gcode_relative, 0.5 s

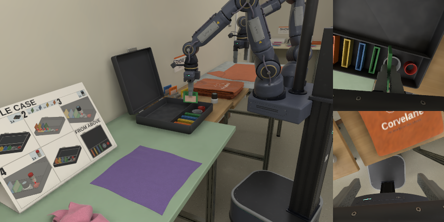R 348 -49 223, 0 0 -100, 0 -100 0, 110. L 330 451 129, 1 0 -100, 47 -89 0, 5. Base. Camera -459 1364 514, 68 -63 -37, -69 -72 -4

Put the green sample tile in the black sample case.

T2 G91 G1 X-33.7 Y24.5 Z-2.2 A0.3 B0.0 C-8.9 S0.0
